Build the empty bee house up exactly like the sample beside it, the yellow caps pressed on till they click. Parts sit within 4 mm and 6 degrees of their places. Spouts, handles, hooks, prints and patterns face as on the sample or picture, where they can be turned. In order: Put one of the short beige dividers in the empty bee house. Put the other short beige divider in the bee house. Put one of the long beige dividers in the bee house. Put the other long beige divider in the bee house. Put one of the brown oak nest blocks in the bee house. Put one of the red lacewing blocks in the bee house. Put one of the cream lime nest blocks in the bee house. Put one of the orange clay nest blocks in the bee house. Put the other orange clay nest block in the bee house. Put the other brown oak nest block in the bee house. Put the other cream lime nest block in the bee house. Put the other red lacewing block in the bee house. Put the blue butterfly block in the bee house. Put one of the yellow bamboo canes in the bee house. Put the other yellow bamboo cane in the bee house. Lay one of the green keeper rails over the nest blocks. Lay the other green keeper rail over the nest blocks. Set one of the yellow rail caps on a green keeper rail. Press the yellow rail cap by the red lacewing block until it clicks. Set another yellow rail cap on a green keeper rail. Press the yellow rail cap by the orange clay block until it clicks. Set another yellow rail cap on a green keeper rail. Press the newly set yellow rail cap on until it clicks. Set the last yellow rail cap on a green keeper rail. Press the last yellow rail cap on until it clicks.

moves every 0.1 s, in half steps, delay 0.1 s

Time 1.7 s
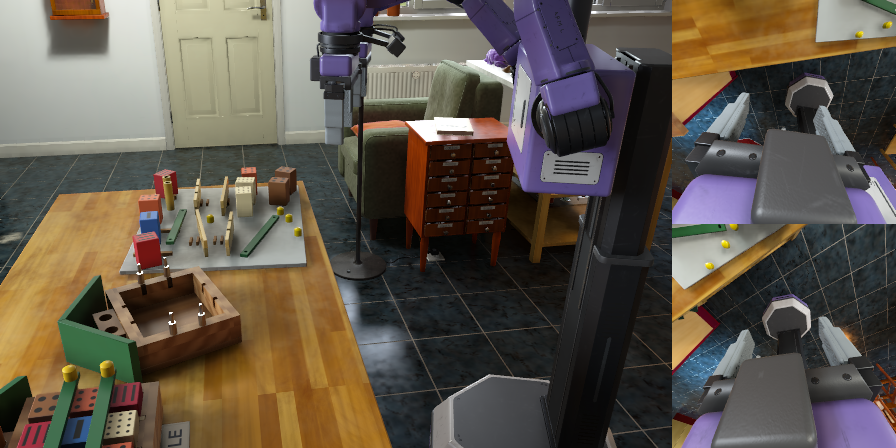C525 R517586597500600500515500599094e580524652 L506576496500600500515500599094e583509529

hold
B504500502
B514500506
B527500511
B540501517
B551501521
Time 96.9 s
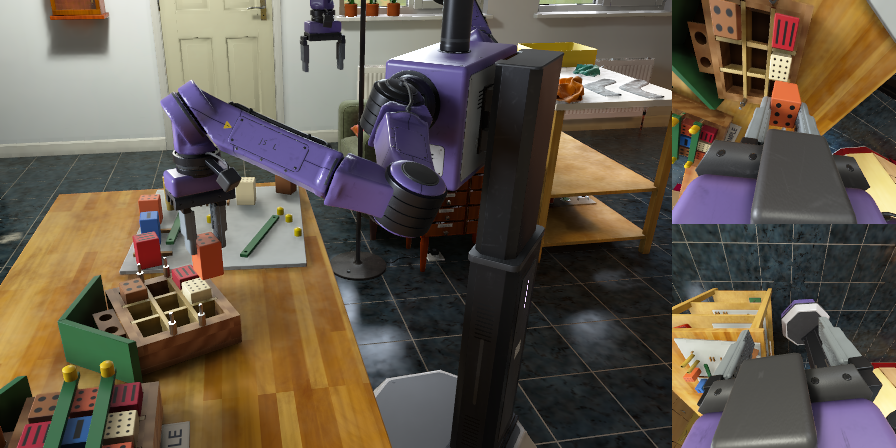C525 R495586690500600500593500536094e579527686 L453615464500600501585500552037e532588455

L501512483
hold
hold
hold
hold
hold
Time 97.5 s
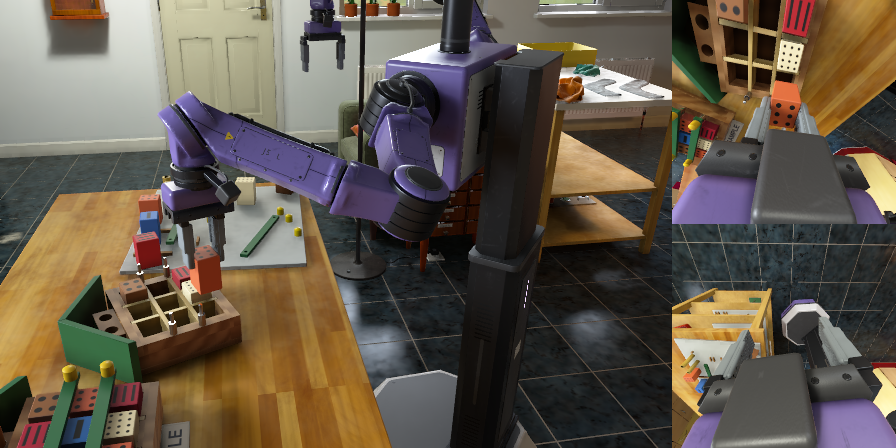C525 R495586690500600500593500536094e579527686 L454617460500600500585500553037e533589455

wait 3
L500510500
L498524501
L498542501
L498554501
L500554500
L501548502
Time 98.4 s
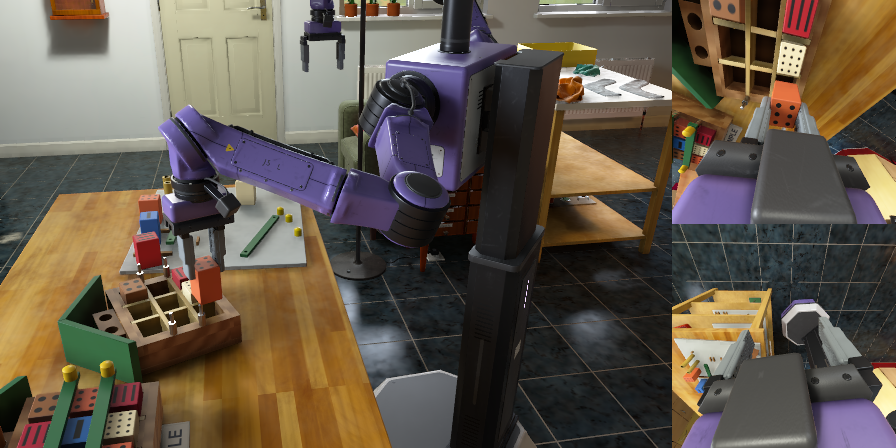C525 R495586690500600500593500536094e579527686 L453625460500600500585500553037e534594456

L502542501e505534511
L500540500
L500538500
L500538500
L500534500
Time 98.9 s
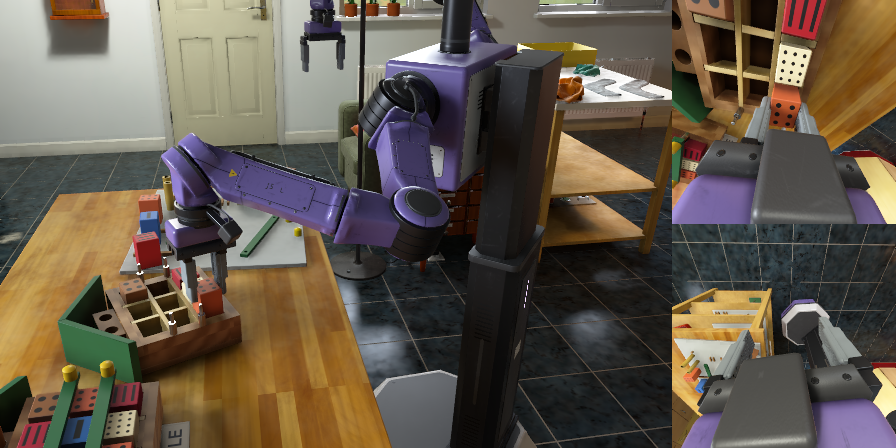C525 R495586690500600500593500536094e579527685 L453634460500600500585500553037e535601458

L500528500
hold
L501508502
hold
hold
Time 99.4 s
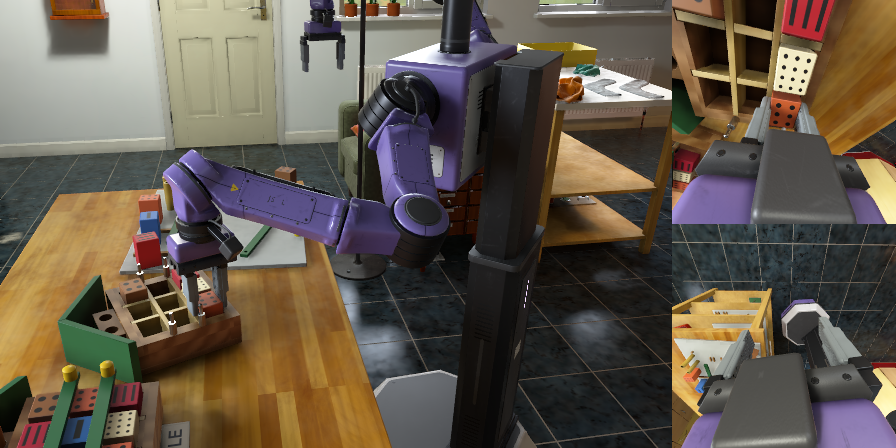C525 R495586690500600500593500536094e579527685 L453639460500600500585500553037e535603459

hold
L502500499500500500510
L502500499500500500507
hold
hold
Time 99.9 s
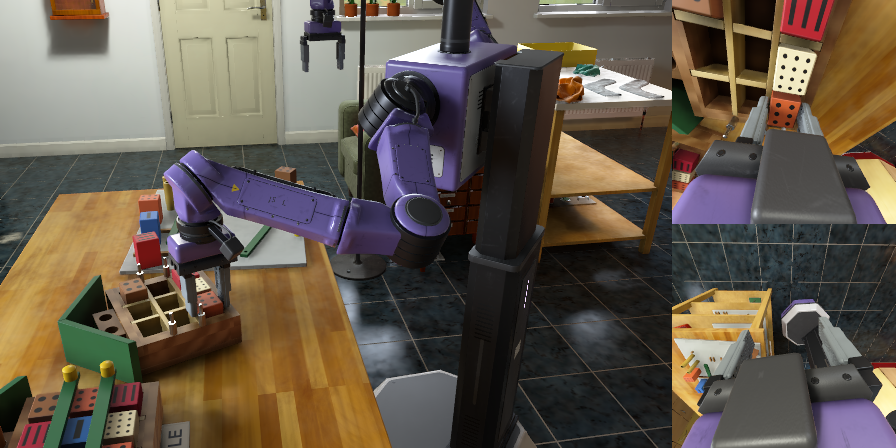C525 R495586690500600500593500536094e579527685 L454639460500600500585500553044e535603459

L500494500
L500484500
L497466505
L492448515e486468487
L482440538500502500500e471460485
L466444570500504500500e452458487
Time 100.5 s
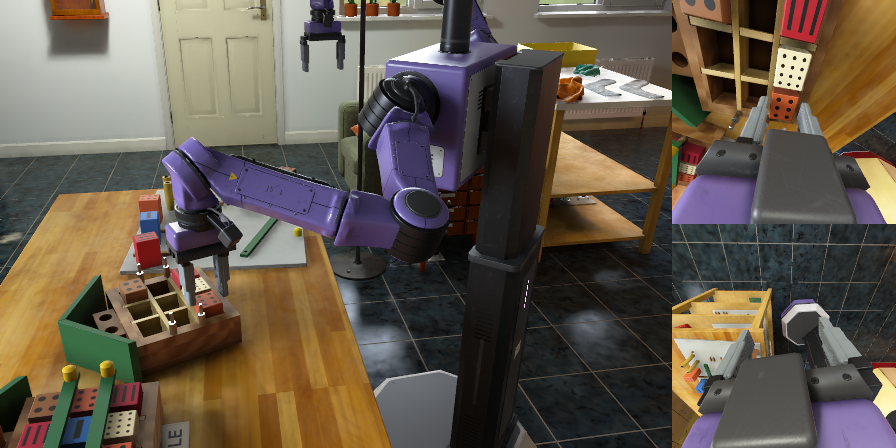C525 R495586690500600500593500536094e579527685 L452631463500600500585500553044e533598457

L452458595500508500500
L445472612502510499500
L442484617502512499516
L441492621502512499500
L441496621500514500500
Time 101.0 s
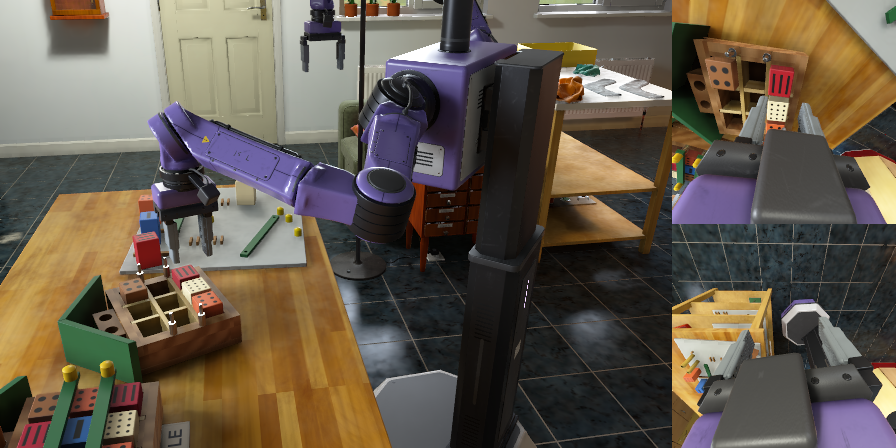C525 R495586690500600500593500536094e579527686 L441625485500600500588500547060e517589456

L441498621500514500500
L441500619500514500500
L439500620501516502500
L439500620501516502500
L439500622501516502500
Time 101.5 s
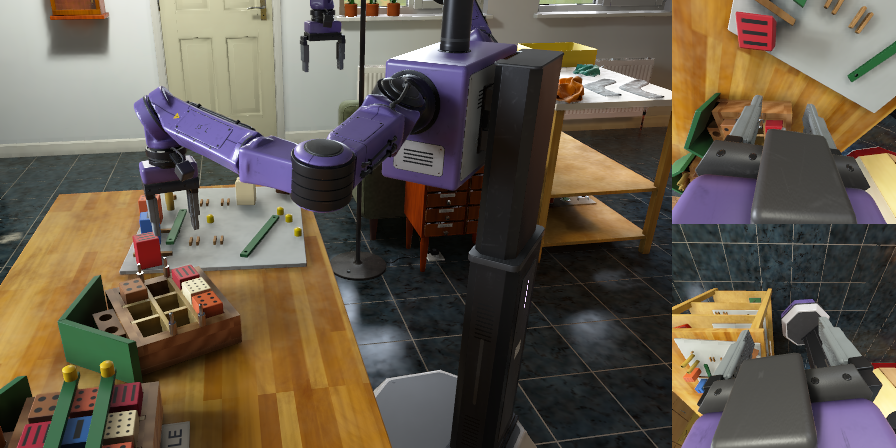C525 R495586690500600500593500536094e579527686 L428625510501600499593500537060e496578462

L439500622501516502500
L439500622502516501500
L439500620502516501500
L439498620501514502500
L439498620501514502500
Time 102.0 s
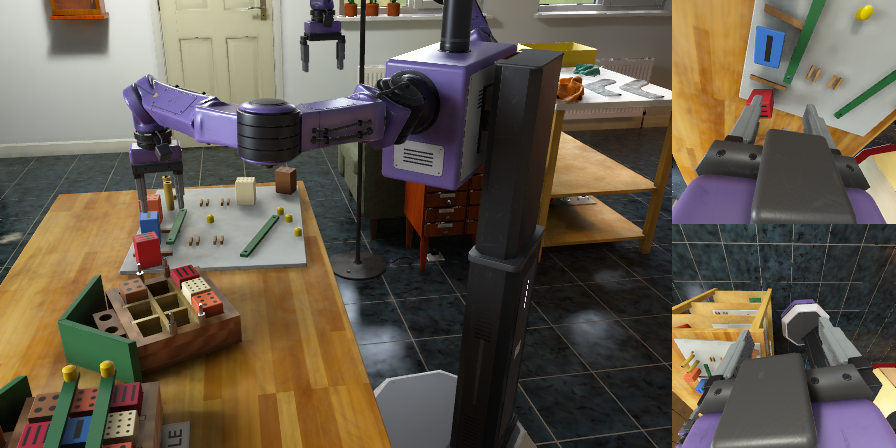C525 R495586690500600500593500536094e579527686 L415625536501600499597499526060e476566479

L439500622501514502500
L441502619502512501500
L443504612501510502500
L449506598501508502500e461500603
L457510583501508502500
